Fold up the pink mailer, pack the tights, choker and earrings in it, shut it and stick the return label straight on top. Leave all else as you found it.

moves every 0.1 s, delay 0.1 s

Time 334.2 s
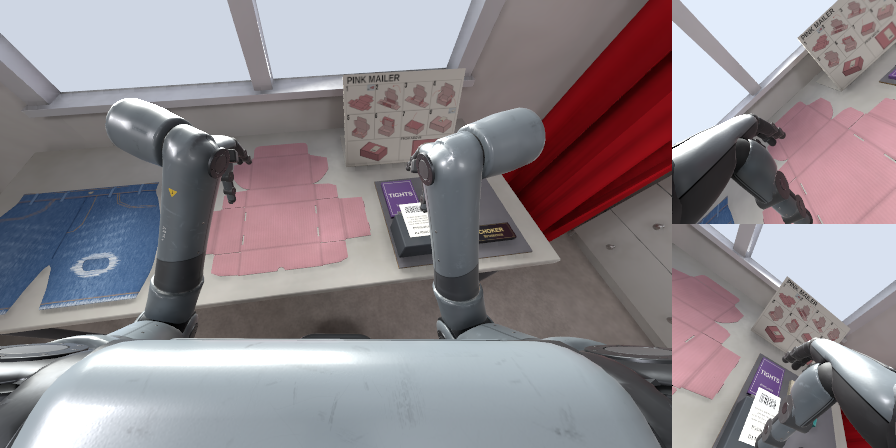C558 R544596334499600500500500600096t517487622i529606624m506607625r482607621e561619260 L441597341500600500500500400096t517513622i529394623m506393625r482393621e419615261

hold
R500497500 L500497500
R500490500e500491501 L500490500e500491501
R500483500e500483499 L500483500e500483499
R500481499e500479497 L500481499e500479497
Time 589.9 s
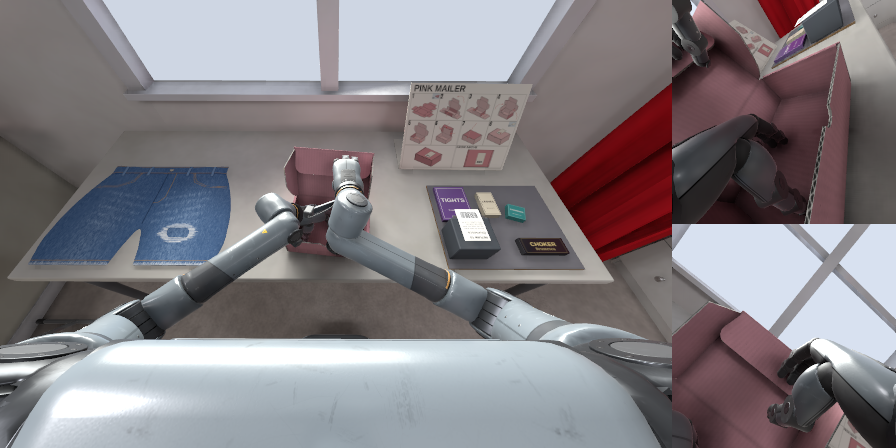C558 R501619360501585553501447585039t517519624i526574625m506574625r485575621e576613269 L483663344499600501421500439081t516499625i528406626m506398624r483401621e407610262

R498492484501500500500i500501500m500502501 L498505498m500500501
R497485472500500500500 L498504499t500502500
R497481463498498500500t500498500i500502500m500504500r500502500 Lt500504500i500497500m500505501
R501484462493494499500m500504500e508500489 Lm500505500
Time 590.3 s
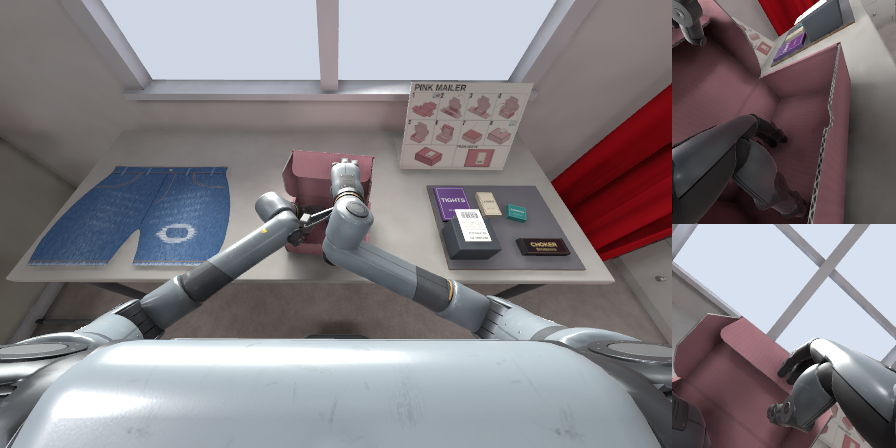C558 R500614350500584554500446584040t517519624i526575625m506575625r485575621e576615264 L482662343498600500421498439086t516502624i528403625m506397624r483401621e406609261

R503493477493495499500 L499505499m500506500
R501499494497498499500 Lm500507501
Lm500507501
Lm500507501
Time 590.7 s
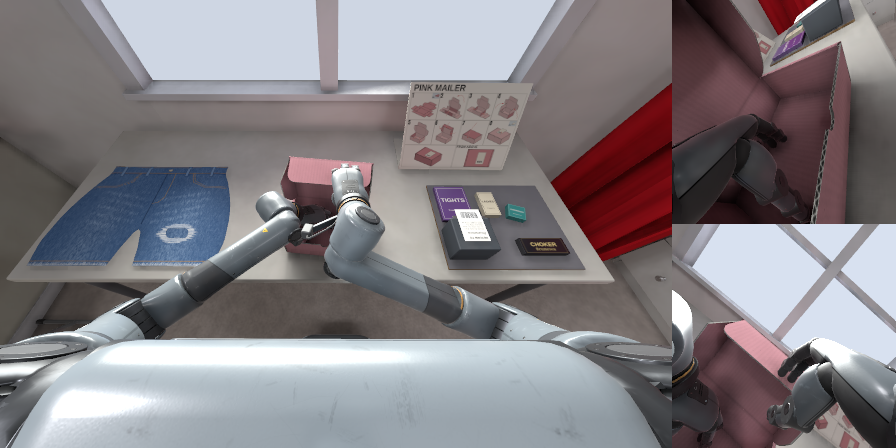C558 R500611341498588548495452587044t517517623i526576625m506579625r485577621e578615261 L482662343497600500421497439089t516505624i528401625m506398624r483401621e406609261

R500500500m500499500 L500500500500500500500m500507501
Lm500508501
Lm500503501
Lm500498500
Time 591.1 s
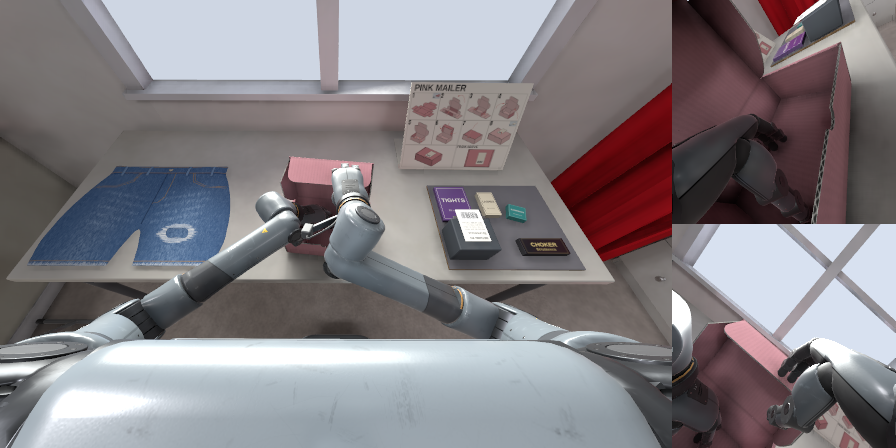C558 R500610341499588548495452588044t517517624i526576625m506578625r485577621e579615261 L483662343497600500421498439086t516505624i528401625m506405625r483401621e406609261

Rm500499500 Lm500496500
R500501499499499500500t500498500i500502500m500500499r500502500
R509501488492490498500m500501499 L500496500501500499500
R521501474483479496500 L500490500502500499500m500501500r500502500
R530503473481475496500t500497500i500503500m500504500r500504500 L500484498502500499500i500499500m500500499r500503500
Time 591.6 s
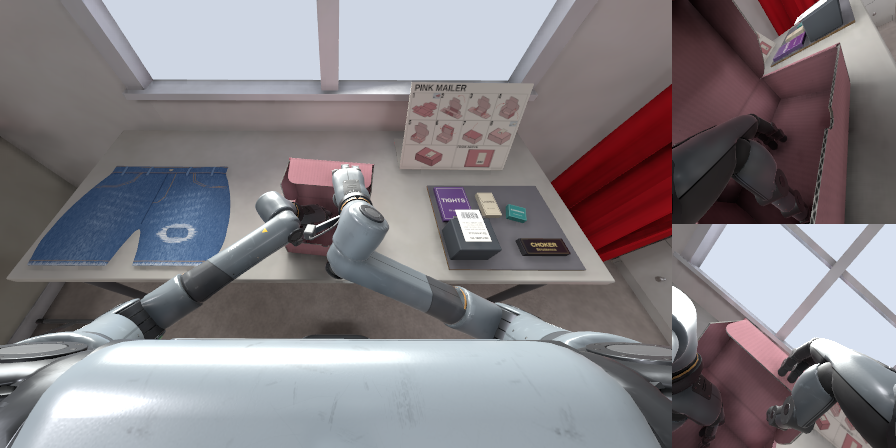C558 R502611339497590543489457589046t517516624i526578625m506578624r485578621e582614260 L483662343498600500421498439088t516505624i528401625m506402625r483401621e407609260

R534506482484477497500t500498500i500502500m500502501r500502500 L500481495t501495501i500502501m500501500r500505500
R537507492489484498500t500495500i501505500m500505501r499506500e518495468 L500479493t501498500i500503500m500503500r500503500
R540507498493493499500t500498500i500502500m500501500r500502500e467530445 L499480493t500498499i500505499m500505500r500504500
R545509501496499499500t500494500i501506500m500505500r499506500e453533446 L498479493t500499499i499507499m500505500r500503500
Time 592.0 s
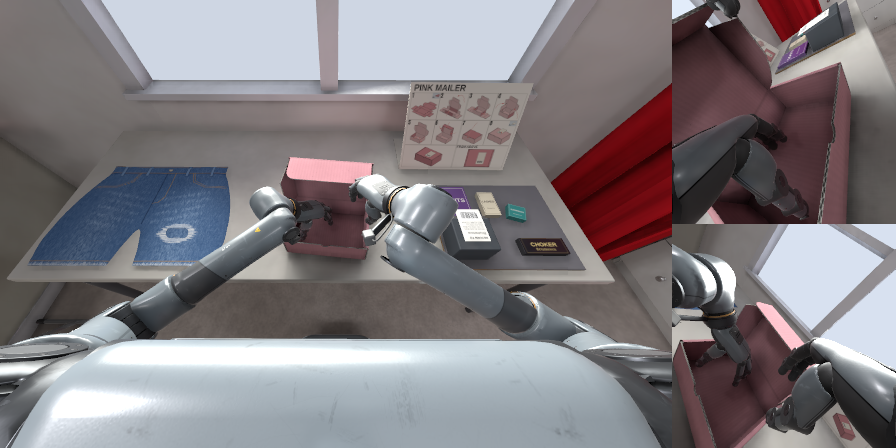C558 R516613330492598519458479588052t517513624i527581625m506582625r484581621e597608250 L482653341499600502421500439083t517502625i528403626m506403625r483405621e403608259

R548510503499503499500t500499500i500501500m500501500r500501500e474512462 L498479493t500497499i500502499m500505500r500504500
R550510506500505499500t500494500i501506500m500506500r500505500e497499474 L499479493t500496500i500505500m500505500r500504500
R550509507500505499500t500498500i500501500m500501500r500501500e508494481 L499479493t500495500i500505500m500505500r500505500
R544508506500504499500t500493500i501506500m500506500r499506500 L491478489499500500500t500495500i499505500m500504500
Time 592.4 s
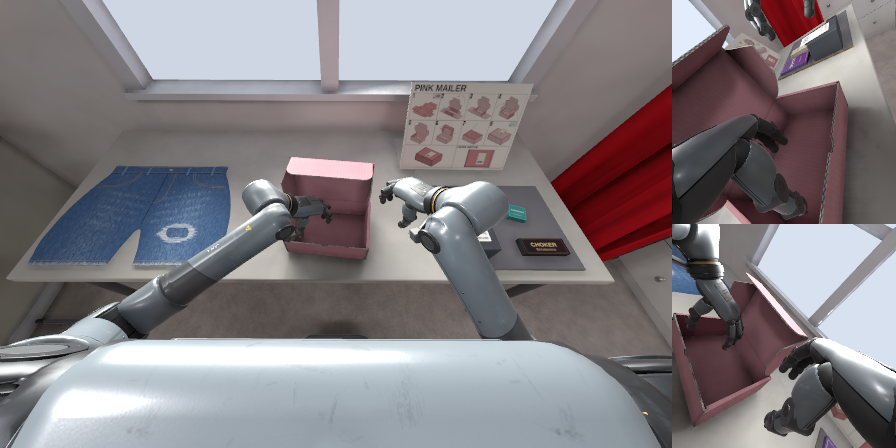C558 R537617332492598516459482590060t516509624i527585625m506586625r484586621e586615231 L482644338499600502421500439074t517499624i528408625m506410625r484410621e401606259

R535506504500503499500 L479477483t500496500i500503500
R521503502500502499500 L465479480499499499500t500499500m500501500
L454483481499498498500t500493500i500504500m500502500
L447486489499498498500t500499500i500499500m500499500
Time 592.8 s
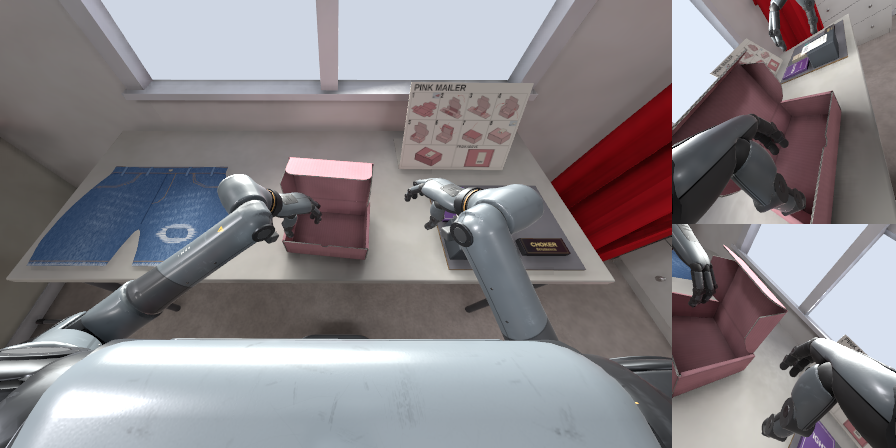C558 R552620334493598516463482591072t516502624i528591625m506591625r483591621e589613226 L473634331499600501422500438065t517495624i527414625m506414625r484413621e393601252

L445487498500497498500r500499500e476474468
L444488506501497498500i500498500e482477474
L446488513502497498500
L453487525502497499500
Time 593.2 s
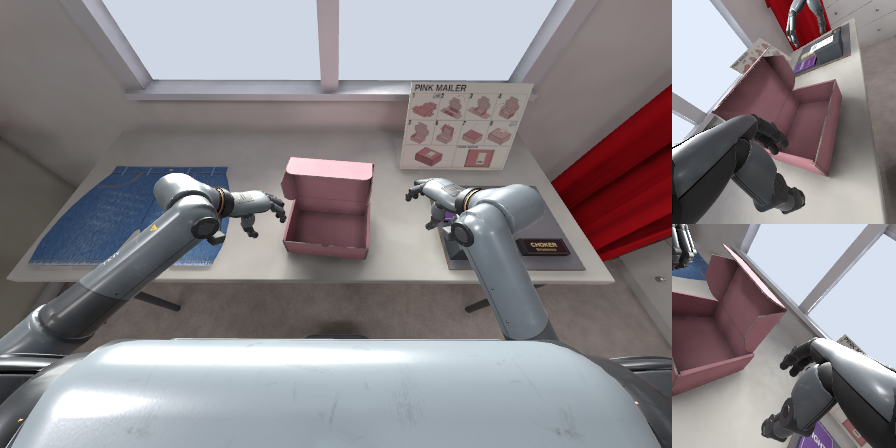C558 R553620334494598516463482591073t516502624i528591625m506591625r483592621e589613226 L449628329503600502424504435064t517493624i527413625m506413625r484413621e382590238

R501500500e494502499 L460487537502497499500
Re496501499 L469489539501498499500
L476492533501498499500
R499501500 L485495520
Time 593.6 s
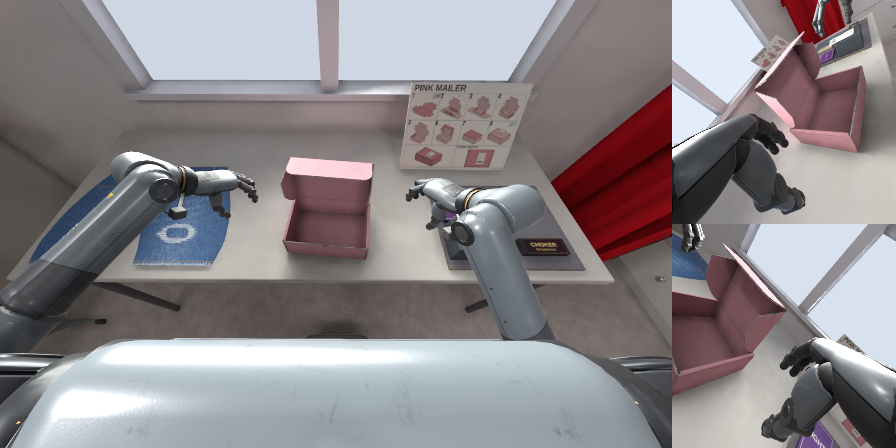C558 R553620334494598516463482591073t516502624i528591625m506591625r483592621e588613226 L432623343506600505427507432064t517493624i527413625m506413625r484412621e380586242

hold
L500499500
hold
hold
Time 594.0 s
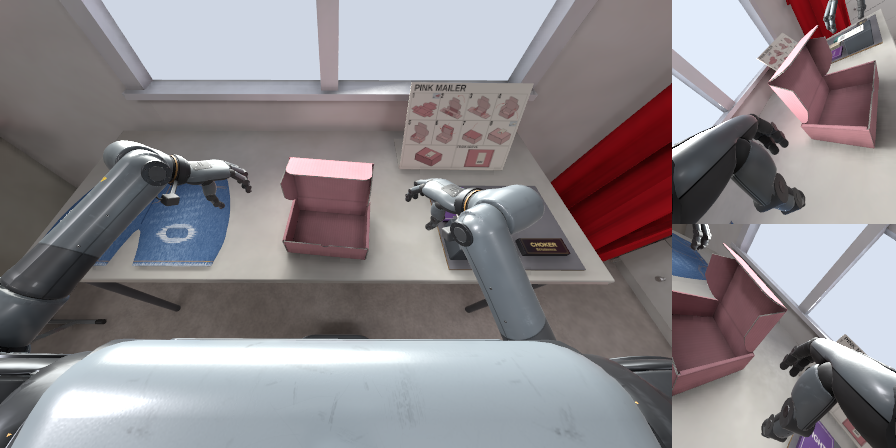C558 R553620334494598516463482591073t516502624i528591625m506591625r483592621e588613226 L428621348506600506428508431064t517493624i527413625m506413625r484412621e380586246

hold
hold
L501501500
hold
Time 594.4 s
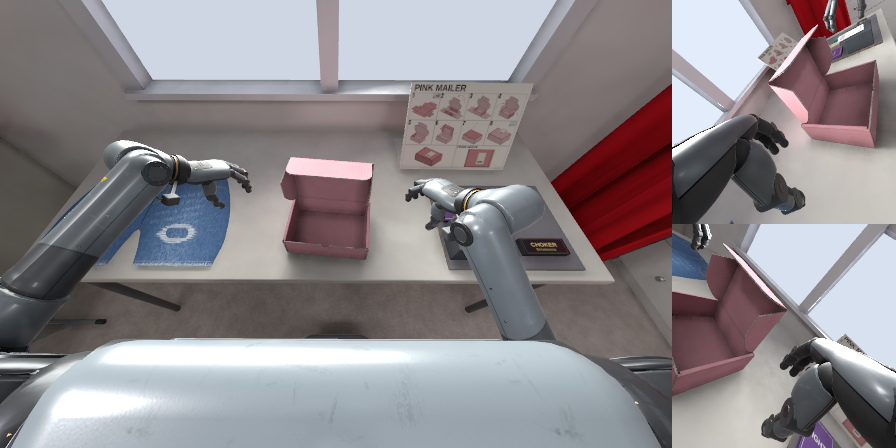C558 R553620334494598516463482591073t516502624i528591625m506591625r483592621e588613226 L428622348506600506428508431064t517493624i527413625m506413625r484412621e380586246

hold
R492504491498496499500t500502500m500498500r500499500 L501501501500501498500t500499500i500502500m500502500r500502500
R483509481496492498500t501503500m500499500r500498500e489504492 L502501501501503496500t500495500i500503500m500501500
R480510478496491498500t501509500i500496500m500498500r500496500e448521491 L502501501501504495500t500498500i500502500m500502500r500502500
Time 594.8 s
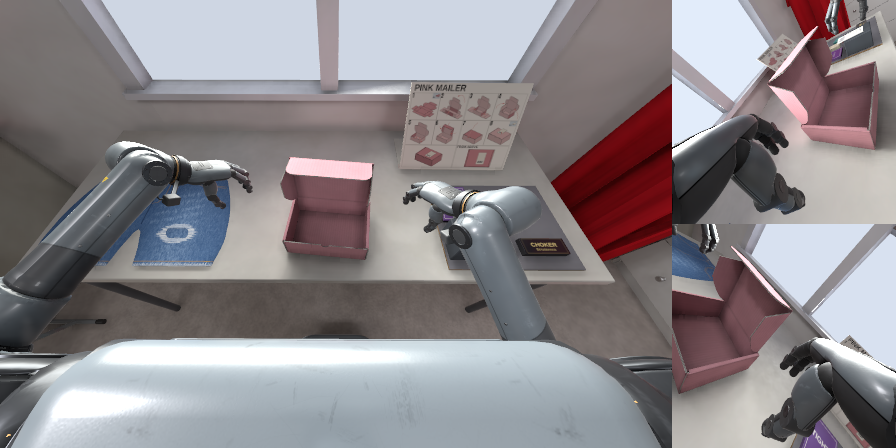C558 R550622331494599514459485590072t516503624i528591625m506591625r483591621e588613225 L428622348508600506427510432063t517493624i527414625m506414625r484413621e380586246

R478509481496491498500t500502500m500497500e421525494 L501502501501504495500t500497500i500502500r500503500
R477509483496491498500t500506500e427515497 L501502502501504495500t500490500i500506500m500504500
R477510483495492498500t500499500i500501500m500499500e447505496 L501502503501504495500t500499500i500501500m500501500r500503500
R470511487495492497500t500501500i500501500r500499500e483501498 L503502503501505495500t500495500i500504500m500503500r500504500
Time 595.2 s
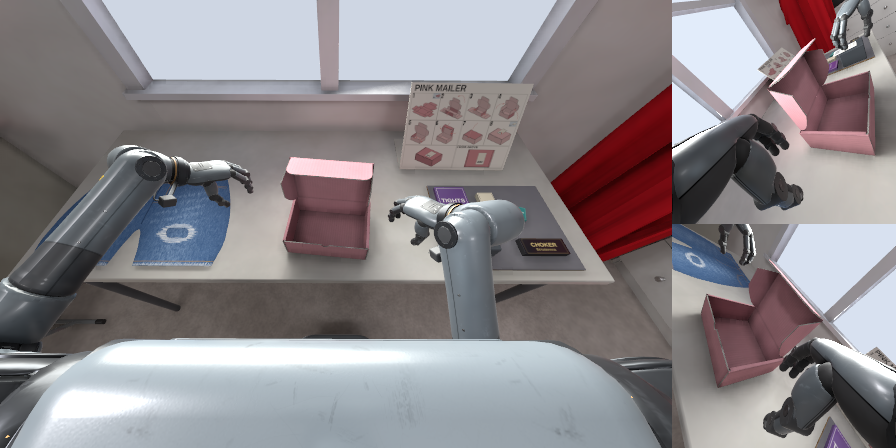C558 R541625322495600508447491584062t517509624i527587625m506588625r484588621e562621222 L430623349516599506424516437052t517486624i527419625m506416625r484416621e381588246

R456512495496493497500t500497500i500500499e521500507 L504502503501506493500t500501500i500502500m500503500r500502500
R448514503497495498500i500499500e537500521 L505503503501507491500t500498500i500504500m500505500r500505500
R446515509497496499500r500501500e521502530 L504504504502508491500t500500499i500501500m500501500r500505500
R454513512t500496500i500502500m500502500r500503500e504503530 L503504504502508492500t500494500i500504500m500501500r500505500
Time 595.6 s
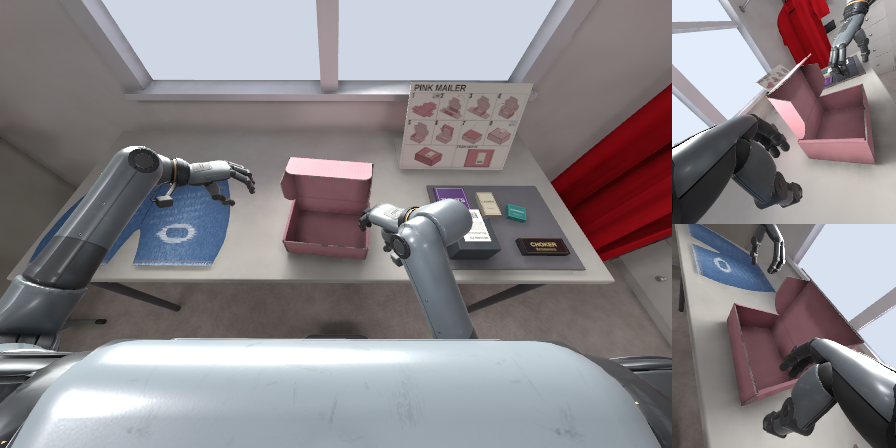C558 R521631321499600502439498579065t517507624i527588625m506588625r484587621e565621225 L431624351528596506420526445048t517485624i526421625m506420625r485421621e383591249

R465509513499499500500t500499500i500501500m500501500r500501500e503501528 L503504503501507492500t500498500i500503500m500503500r500502500
R477506512t500495500i500505500m500504500r500505500e503500523 L504504503501507491500t500496500i500505500m500505500r500504500
R485506511t500499500i500501500m500501500r500501500 L505503504502508491500t500496500i500505500m500505500r500504500
R489506510t500494500i501505500m500506500r499506500 L504504504502508492500i500505500m500505500r500505500
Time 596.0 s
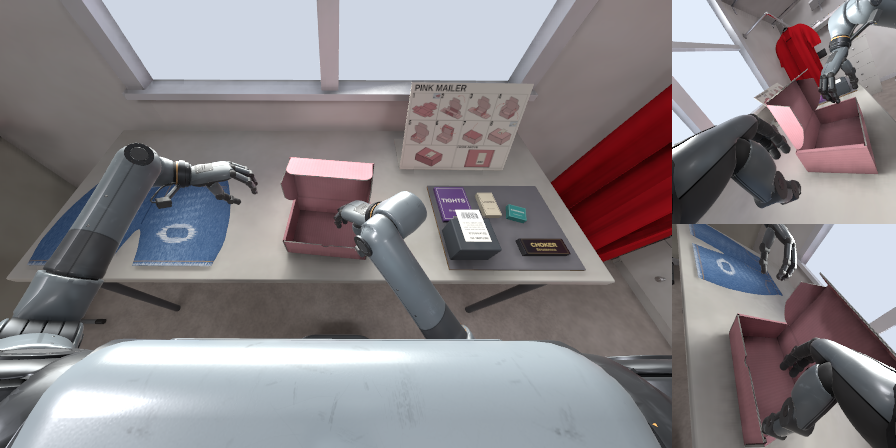C558 R507635326500600500438500578071t517503624i528591625m506591625r483591621e567622237 L434626352541591504419538456040t517481624i526426625m506424625r485426621e387594253

R489504510t500498500i500501500m500501500r500501500e499500513 L503504504501507492500t500496500i500505500m500505500r500504500
R490506511t500494500i501506500m500506500r499506500e502499514 L503504504501507491500t500496500i500505500m500505500r500505500
R491510512t500497500i500503500m500501500r500501500 L504504504502507491500t500496500i500504500m500505500r500504500
R493516512t500495500i500505500m500505500r500505500 L505504504502507492500t500496500i500505500m500505500r500505500
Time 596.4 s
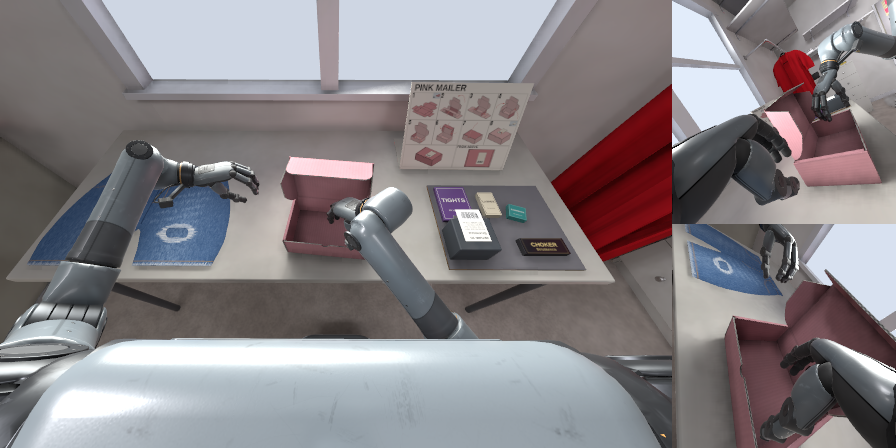C558 R503638331500600500438500578081t517498624i528595625m506595625r483595621e566622243 L436627354553585501420550466029t517476624i525432625m506430625r485431621e391597259

R495523511m500504500 L505504504501507492500t500496500m500505500r500504500
R498527511 L506504504501507492500t500496500i500505500m500505500r500505500
R500528510 L508504504501507492500t500496500m500505500r500504500
R502528509 L511505505501506494500t500496500i500505500m500505500r500505500
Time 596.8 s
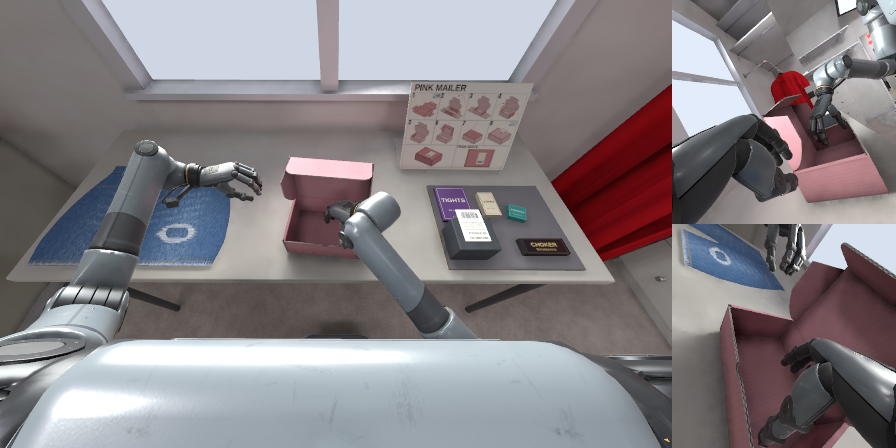C558 R501648336500600500438500578088t517494624i528599625m506599625r483599621e565622245 L439628355563578497424560476019t517472624i525437625m506436625r486437621e396599266

R502528508 L516505505501505495500t499495500m500505500
R501526507 L521504505501504496500t499495500i500504500m500505500r500504500
R501522506 L525504506t500495500i500503500m500504500r500503500
R501514504 L525505506t500495500i499506500m500505500r500505500
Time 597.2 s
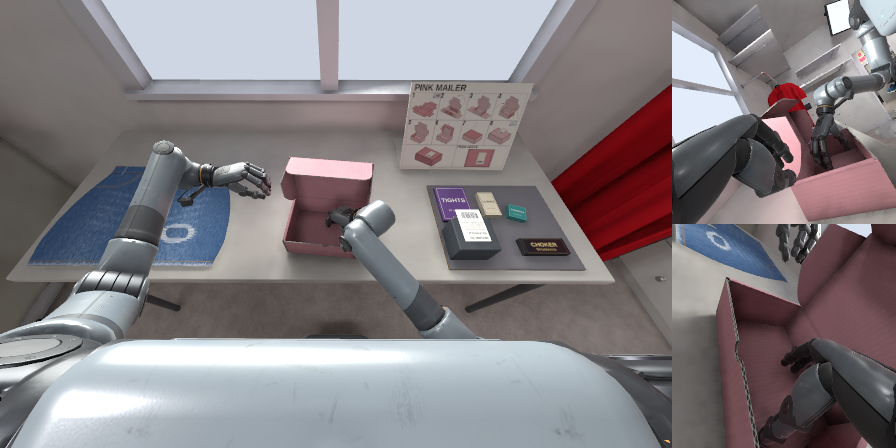C558 R501660339500600500438500578088t517494624i528599625m506599625r483599621e565622246 L447630358568573493427566482008t517466624i524442625m506442625r486442621e402600273

R501505502 L522503505t500495500i499506500m500506500r500505500
R500501500 L515501503t500495500r500505500
L506501501t500495500
Lt501494498i500504498m500502499
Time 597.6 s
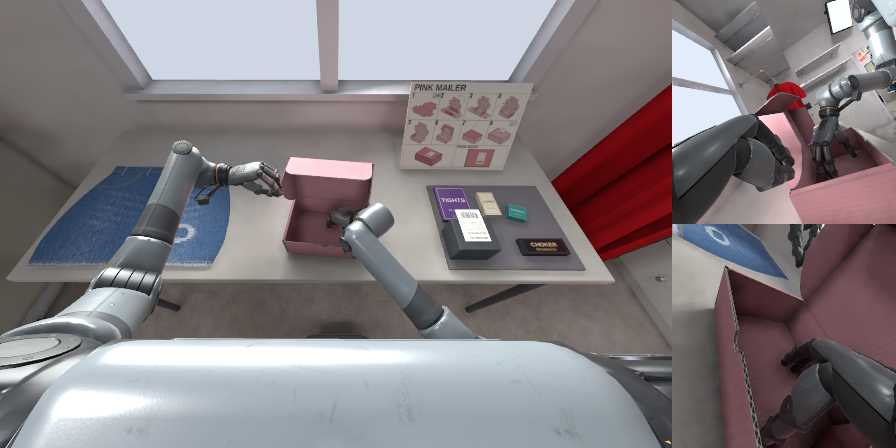C558 R501662340500600501438499578088t517494624i528599625m506599625r483599621e565622246 L454631360568573493427566482000t517461624i524448625m506448625r487448621e405602275

Lt501489496i499507497m500503498
Lt501491497
Lt501497499i500503499m500501500
hold
L500499500t501497499
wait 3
R500504500
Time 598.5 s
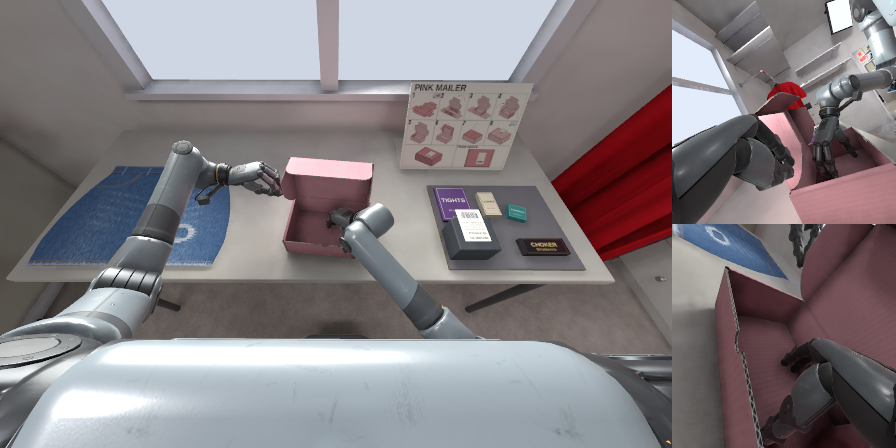C558 R501662340500600501438499578088t517494624i528599625m506600625r483599621e565622246 L455631360568573493427566482000t517459623i524448625m506449625r487448621e406602275

R500509500
R501513499499500500500
R501516499 Lt500497499i500503499
R501517499
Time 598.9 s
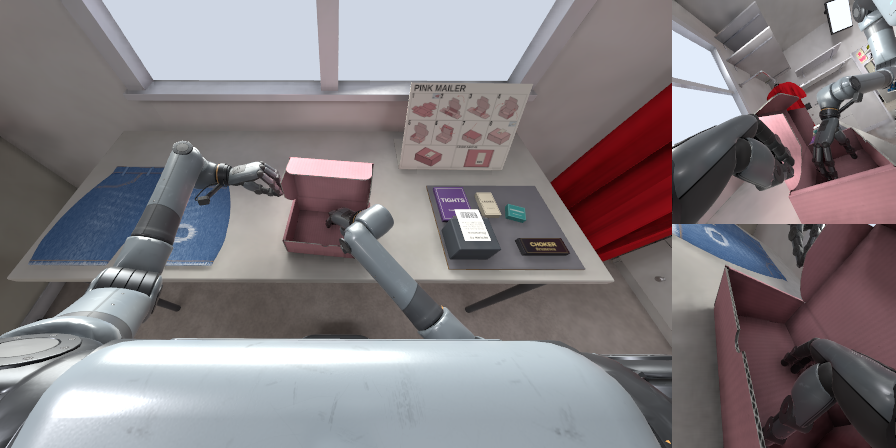C558 R501663341499600502438498578089t516493623i528599625m506598624r483599621e565622247 L454631360568573493427566482000t517459623i524448625m506449625r487448621e406602275

Rm500503501
Rt501503501
Rm500504502
R503516497t501504501m500505502
Rm500506502
Rt501504501
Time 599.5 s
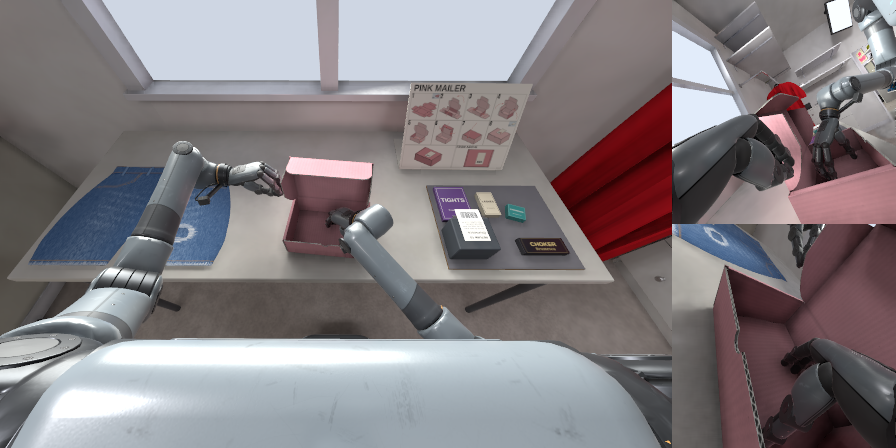C558 R500663341499600502438497578089t516493623i528599625m506597624r483599621e564622247 L455631360568573493427566482000t516459623i524448625m506449625r487448621e406602276

R502517498t502504500m500506501 L502502500502498499500
Rt502505500 L507503497505495497500
Rm500507501 L512504494509492495500
R502516498 L516504492511490494500
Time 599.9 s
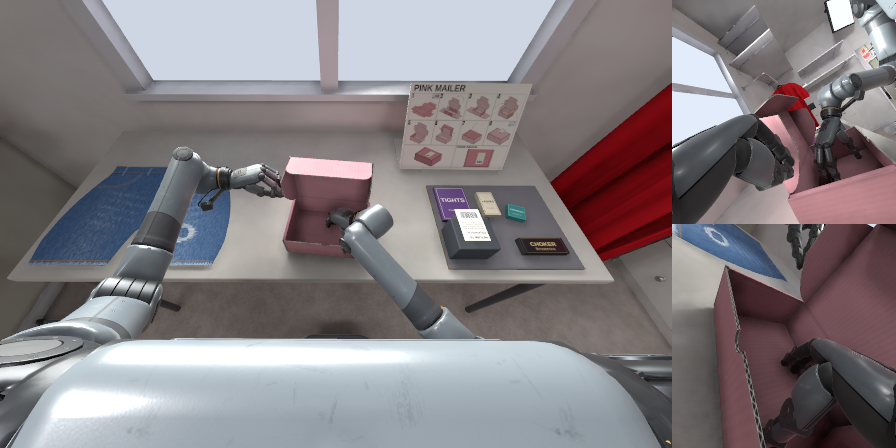C558 R500663341499600503438497578089t516492623i528599625m506598624r483599621e564622247 L457632359570571501430569483000t516459623i524448625m506449625r487448621e405604272

L520504490513491495500e505517466
Rt502506502m500507502 L523504490514493497500
L526505493513495499500
Rm500507501 L528504498511498500500
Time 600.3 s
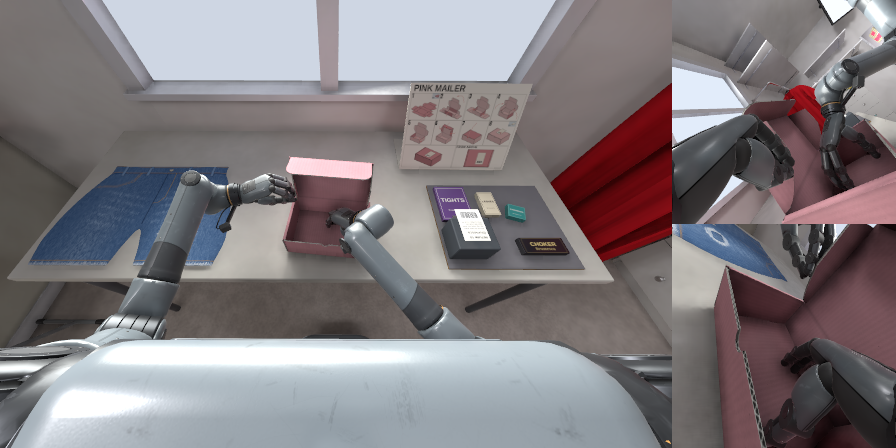C558 R501663341499600503438497578089t516493623i528599625m506598625r483599621e565622247 L466633354573564524436576490000t516459623i524448625m506450624r487448621e408612258

L526503505507499500500
Rm500508501 L521502511
Rm500508501 L513502511i500502499
Rt502506502
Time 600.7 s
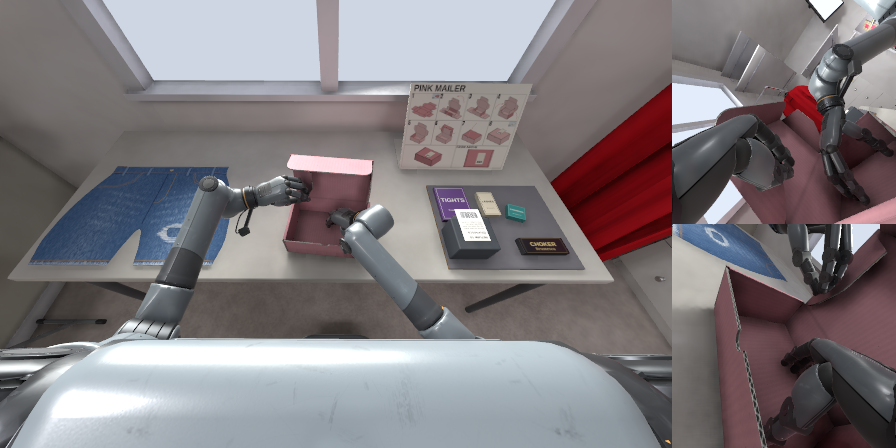C558 R501663341499600503438497578088t516494623i528599625m506598625r483599621e565622247 L476633356572562531436577496000t516459623i524448625m506449625r487451620e413615256

Rm500508500
Lt501496499i500503499
Rm500509500
Rt502505501
hold
Rt503505500m500509500
hold
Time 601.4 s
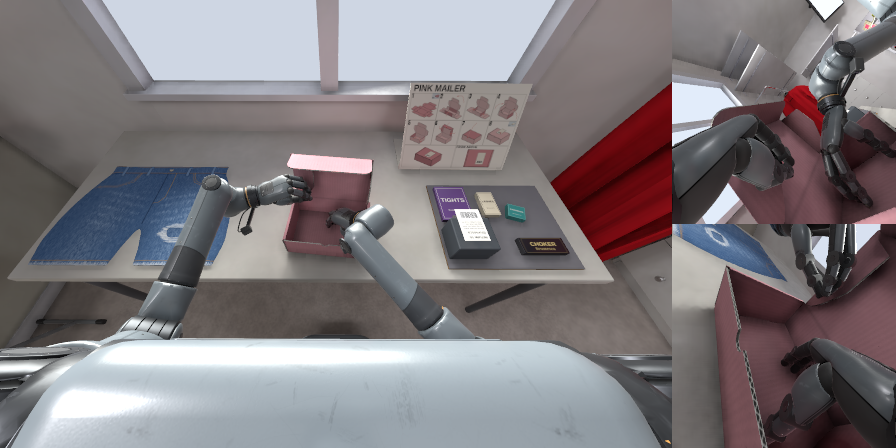C558 R501663341499600503438497578088t517495624i528599625m506599625r483599621e565622247 L477633356572562531436577495000t516459623i524448625m506449625r487450620e414615257

hold
Lt501497499
hold
hold
R500509500 L494502496500500501500
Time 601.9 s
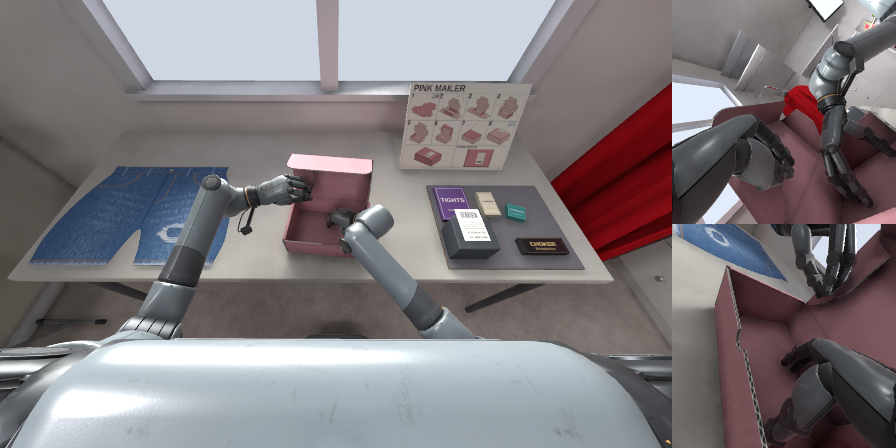C558 R501663341499600502438497578088t517494623i528599625m506599625r483599621e565622247 L477633356572562531436577495000t517459623i524448625m506449625r487450620e414615257

R500504500 L487502488499501502500i500502499
R500502500t502504502m500508500 L480500483493501508500t500499500i500501500m500499500r500497500
Rt501502501m500504499 L476496482487500514500t500501500i500498500m500497500r500496500
L477494484486499517500t500507500i501492500m500492500r499490501
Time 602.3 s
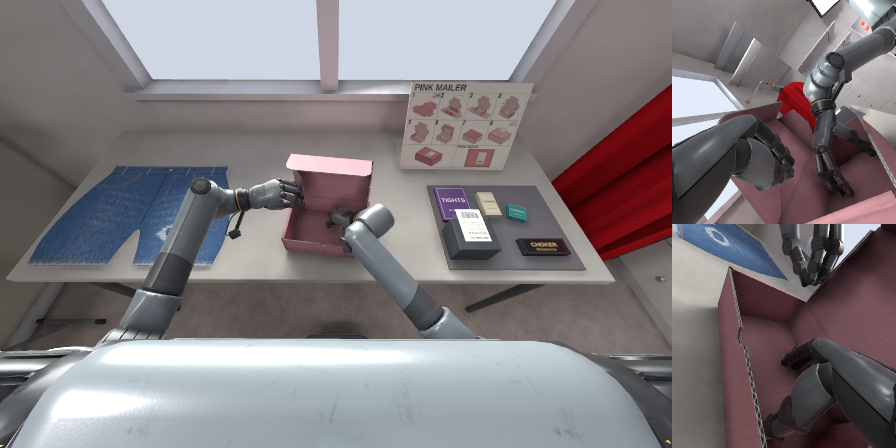C558 R501663340499600501438499578087t519499625i528599625m506606625r483599621e565622246 L470633349567570526430570491000t516460624i524447625m506449625r487448621e409613251

Rt499502500i500498500m500501500 L481495486487498516500t500502500i500497500m500496500r500497500
Rt498509501i500494501m500497501 L485496490489497512500t500506500i501494500m500493500r499494500
Rt499517501i499490501m500493501 L488497492492496509500t500503500i500498500m500497500r500498500
R501503500t499514501m500493501 L490497493495495508500t500508500i501493500m500492500r499493500
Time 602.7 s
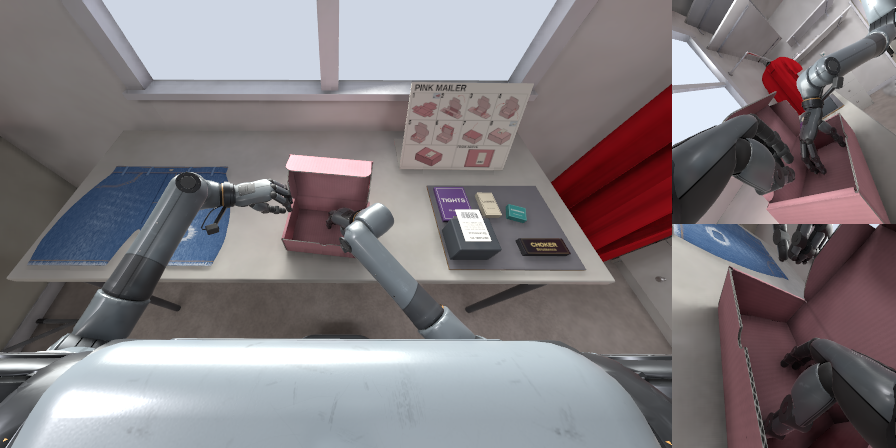C558 R501663340500600500438500578084t518501625i528595626m506607624r483599621e565622247 L461631344549586514417551476006t516465623i525442625m506442624r486441621e397606248

R501502500t500510501i500496501 L491497494496495507500t500502500i500498500m500498500r500498500e487489492
R500497502t500503500i500501500 L491498494496495506500t500506500i501493500m500494500r499494500
R498490503t500504499i500501500r500498500 L491499494497494505500t500502500i500498500m500498500r500498500
R497482499t500510499i500496500m500497500 L491498494498494505500t500507500i501493500m500493500r499493500
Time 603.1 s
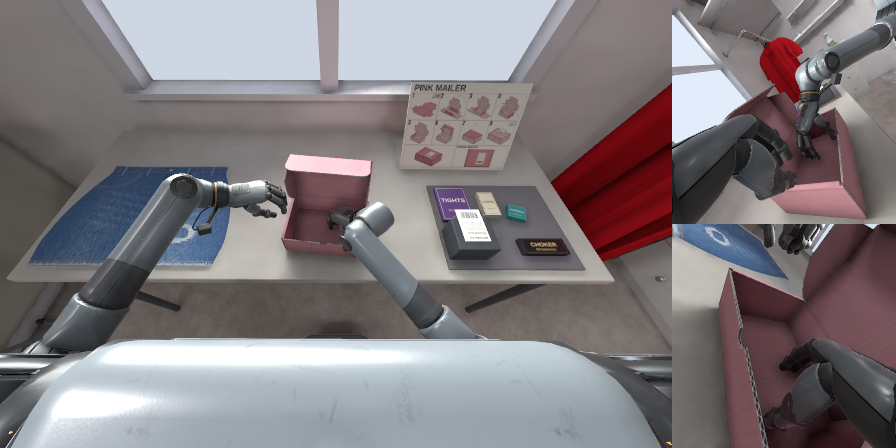C558 R501661340500600500438500578069t517510626i527590626m506601625r483599621e565622247 L456631341539591512415540466018t516470624i525436625m506436624r486435621e392602245

R498479495t500508499r500496500 L492497494497495505500t500502500i500498500m500498500r500498500
R499479493t500487498i500504498m500497499 L492497494497495506500t500507500i501494500m500494500r499494500
R499479494t500486499i500504499m500496500r500496500 L492498494497494506500t501502500i500498500m500498500r500498500
R499479494i500503499m500496500r500496500 L492498494497494505500t501507500i501493500m500493500r499493500
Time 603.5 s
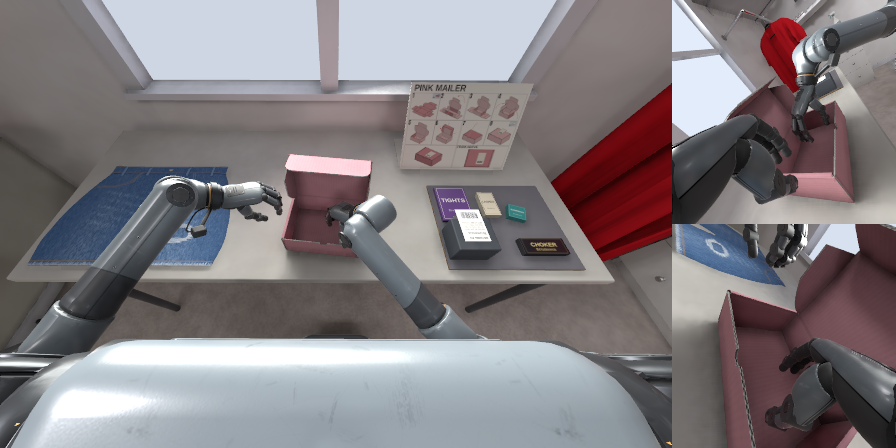C558 R500652338500600500438500578068t517509624i527589625m506597625r483595621e565622247 L452629338530595511415532457029t516476624i526431625m506430625r485430621e388599241

R499478493t500499500i500498500m500495500r500496500 L492498494497494505500t500502500i500498500m500499500r500499500
R499479493m500496500r500496500 L492498494497494506500t500507500i501494500m500494500r499494500
R501478492t500504500i500497500m500495500r500496500 L491497494498495506500t500502500i500499500m500498500r500498500
R508477485i500497500m500495500r500496500 L491497495497495506500t500507500i501494500m500493500r499493500
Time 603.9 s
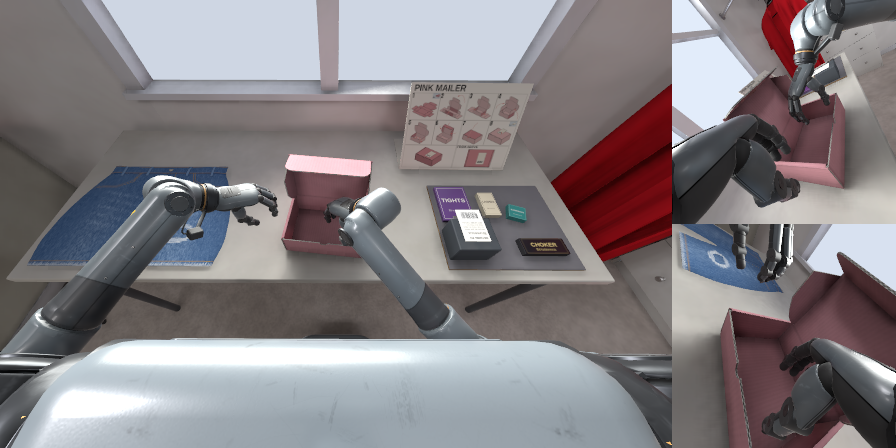C558 R500643335499600500438499578070t517504624i527589625m506592625r484590621e565622247 L448628335521597509417523448039t517481624i526425625m506425625r485425621e386596238

R517478478499500499500m500495500 L491497496497494505500t500502500i500498500m500498500r500499500
R530481473498500499500t500504500m500499500 L490497496497494505500t500507500i501493500m500494500r499494500
R543485472t500499500m500499500 L490497498498494506500t500502500i500498500m500499500r500499500
R551486478500501501500t500499500e523494465 L488496501498494506500t500507500i501494500m500494500r499493500
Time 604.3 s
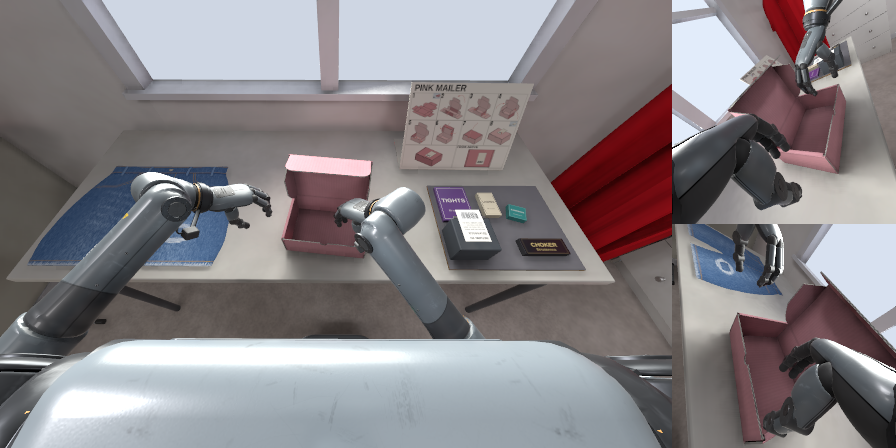C558 R510634325500600499438501578062t517509624i527587625m506587625r484587621e569621241 L444627333512599507421514440050t517486624i527420625m506420625r484420621e384593236

R554486486501502501500t500498500i500501500r500501500e520492468 L485495505497494505500t500502500i500499500m500498500r500498500
R555487495502503501500e519491475 L478493518498495503500t500506500i501494500m500494500r499494500
R555487504502503501500e505496484 L472490531500495502500
R551487517502503501500e497502502 L474490534500496500500
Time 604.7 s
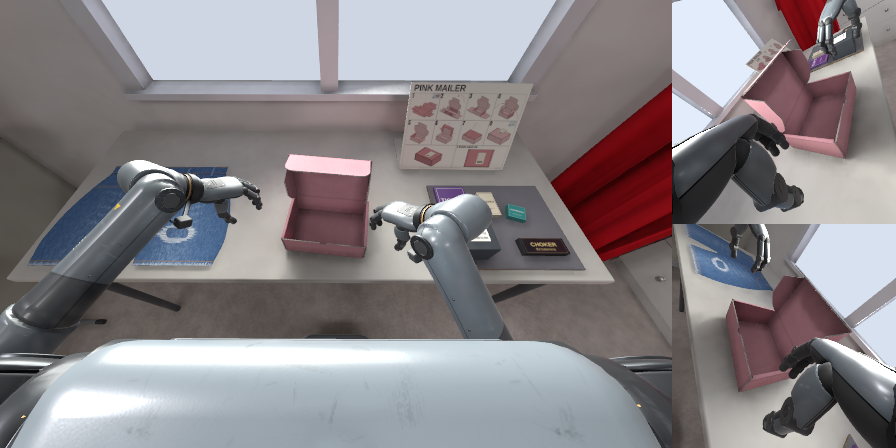C558 R534628321498600502441497581064t517507624i527587625m506587625r484587621e579618227 L435624339506600505426507433060t517491624i527415625m506415625r484415621e382590238

R546488528502503501500e502502519 L479492530501498499500
R538490530501503501500 L488496518
R529492526501502500500
R516495514
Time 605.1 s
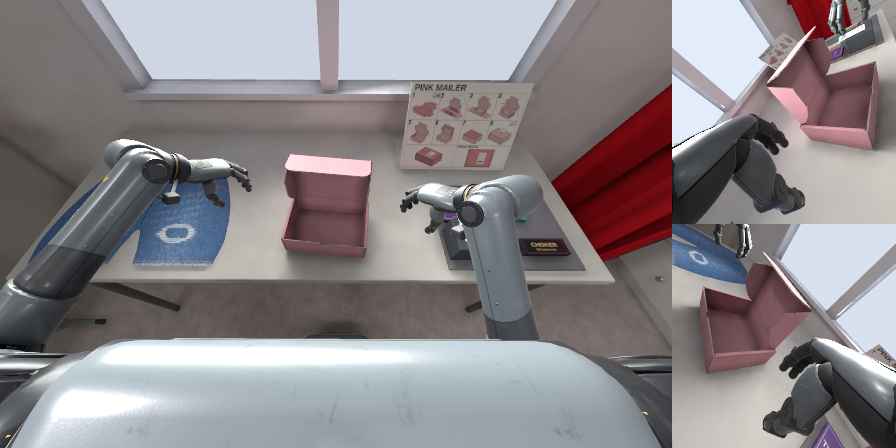C559 R552623331496600504444494583064t517507624i527587625m506587625r484587621e579618232 L428621349506600506428508431064t517493624i527413625m506413625r484413621e382589246

R505497504
hold
hold
R500501500
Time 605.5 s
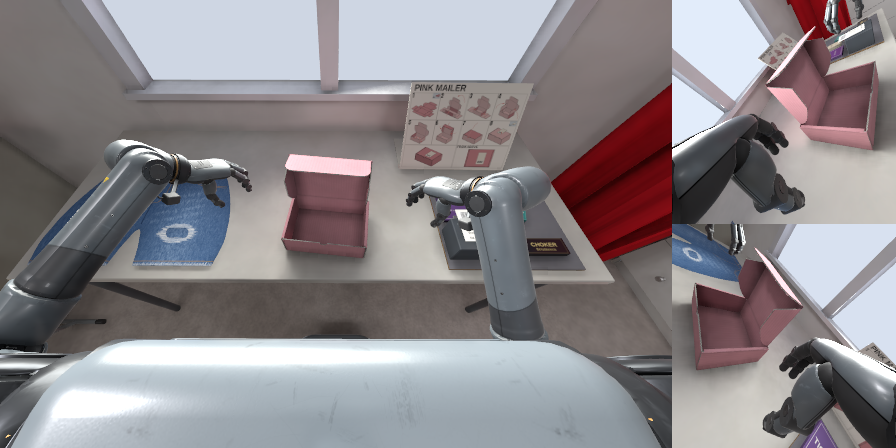C558 R555622334496600505444494583064t517507624i527587625m506587625r484587621e581618236 L428621349506600506428508431064t517493624i527413625m506413625r484413621e382589246

hold
R501501500
hold
R500501500
hold
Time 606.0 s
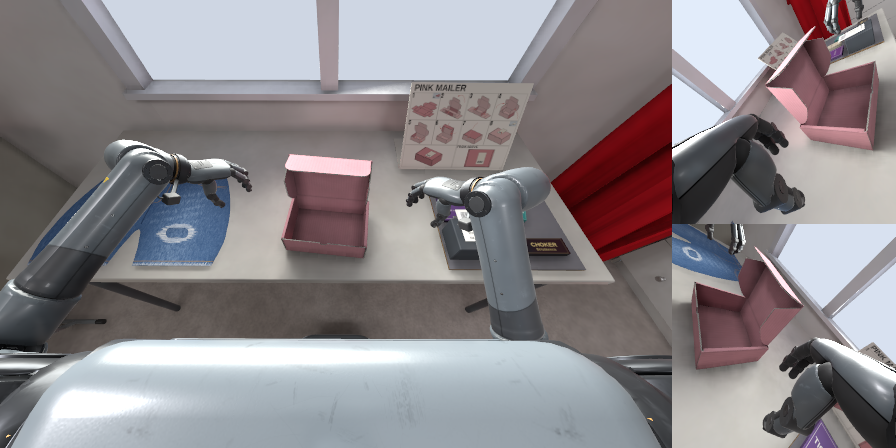C558 R555622334496600505444494583064t517507624i527587625m506587625r484587621e581618236 L428621349506600506428508431064t517493624i527413625m506413625r484413621e382589246

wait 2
Rt500498500i500502500m500501500
Rt499488500i501514497m500508499r500503499
Rt499473495i503526492m500519496r499513498
Rt500465487i504534485m500530490r497527493
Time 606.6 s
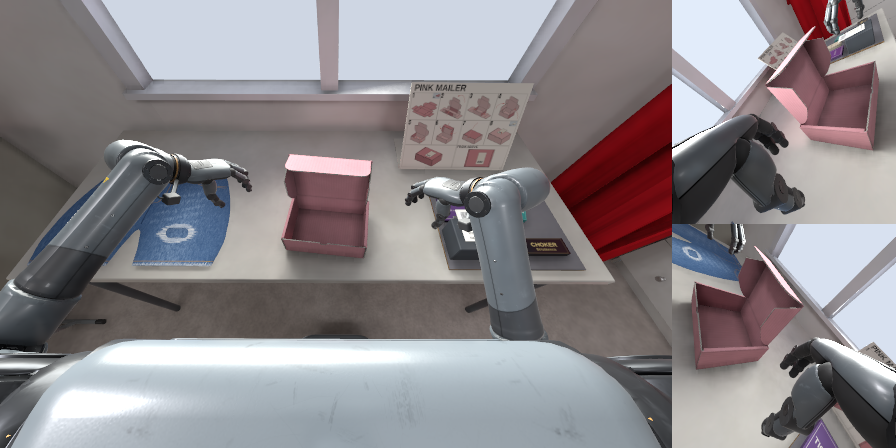C558 R555622334496600505444494583078t516499624i528596624m506592624r484589621e581618236 L428621349506600506428508431064t517493624i527413625m506413625r484413621e382589246

Rt501471484i503529484m500535484r496536485
Rt501482487r497527487
Rm500513492
Rr499507495
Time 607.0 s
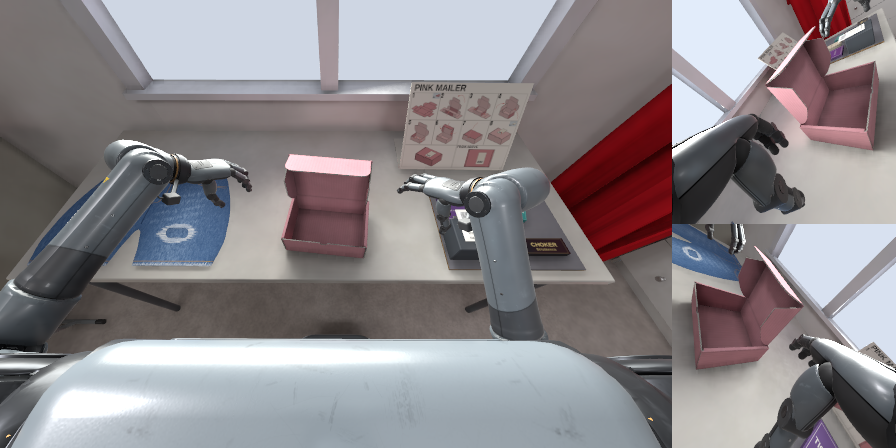C558 R555622334496600505444494583096t519479617i532629607m506629609r480626607e581618236 L428621349506600506428508431064t517493624i527413625m506413625r484413621e382589246

Rr500503497
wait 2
Rt500499498
Rt500499498
hold
R503500502500503500500i500499500r500500501
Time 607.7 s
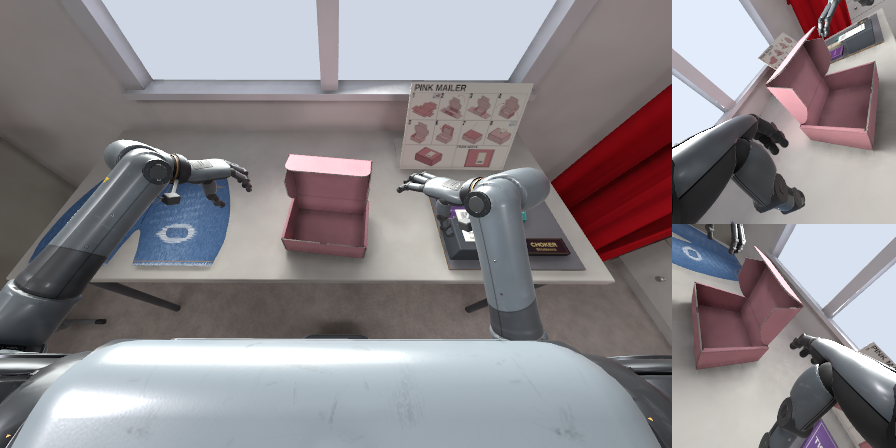C558 R555622334496600505444494583096t517463606i532630606m506631608r480630604e581618236 L428621349506600506428508431064t517493624i527413625m506413625r484413621e382589246

R508502506500511500500
R514504511500518501500t500501501i500499501m500499500r500499501
R518506514500523501500m500499501r500499501
R520507517500526500500m500500501r500498501
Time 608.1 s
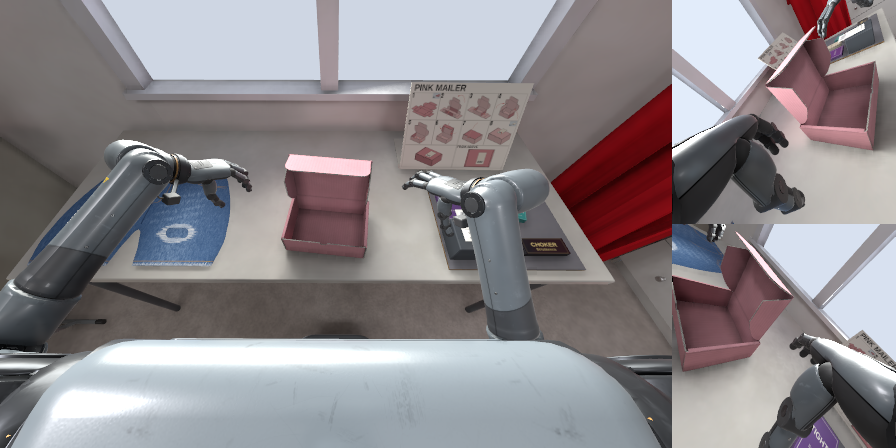C558 R558623337496600505458494590096t517464607i532629607m506631608r480630605e579618236 L428621349506600506428508431064t517493624i527413625m506413625r484413621e382589246

R521507518499527500500t500504503i500498501m500499501
R521506518499528500500t500500499i500500501m500499500r500498502
R520506517500528500500t500503502i500498502m500498501
R520507517500528499500t500501500i500500501m500499501r500500501
